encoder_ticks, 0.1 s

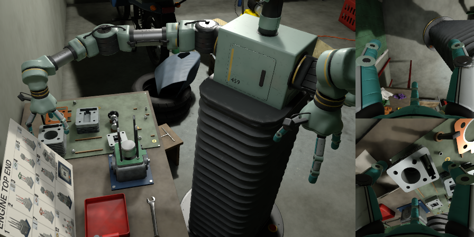R joints 85 56 -96 50 -115 96 -27, 542 -562 111, 0 0 -100, -99 14 0, 125, tips 0 -70 147, 61 35 147, -61 35 147. L joints 126 63 -91 123 -109 135 -76, 339 300 387, 0 0 -100, 0 -100 0, 142, tips 0 82 147, 71 -41 147, -71 -41 147. Torso joints 379. Base. Camera 1013 416 971, -61 -47 -63, -63 77 3
3015,2682,955,2611,744,3144,1736,125,0,-70,147,61,35,147,-61,35,147,3477,2761,1018,3445,807,3586,1187,142,0,82,147,71,-41,147,-71,-41,147,379,0,0,2048

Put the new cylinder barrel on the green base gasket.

3001,2676,960,2601,749,3131,1737,125,0,-70,147,61,36,147,-62,36,147,3477,2761,1018,3444,807,3586,1187,142,0,82,147,71,-41,147,-71,-41,147,379,0,0,2048
